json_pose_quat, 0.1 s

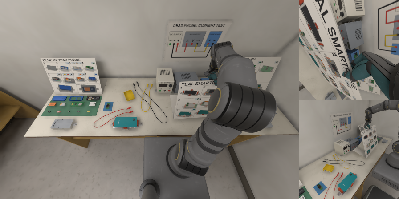R 423 -215 306, -41 -52 -75, 87 4 -50, 0, tips 13 32 104, 16 42 105, 3 42 104. Base. Camera 12 158 737, 57 0 -82, 0 -100 0
{"arm": {"position": [0.423, -0.215, 0.306], "rotation": [0.008, 0.597, 0.720, -0.353], "gripper": 0.000, "thumb": [0.013, 0.032, 0.104], "index": [0.016, 0.042, 0.105], "middle": [0.003, 0.042, 0.104]}, "base": [0.000, 0.000, 0.000]}

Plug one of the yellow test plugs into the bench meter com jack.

{"arm": {"position": [0.400, -0.233, 0.308], "rotation": [0.004, 0.599, 0.718, -0.356], "thumb": [0.015, 0.050, 0.097], "index": [0.016, 0.028, 0.099], "middle": [0.004, 0.040, 0.102]}}
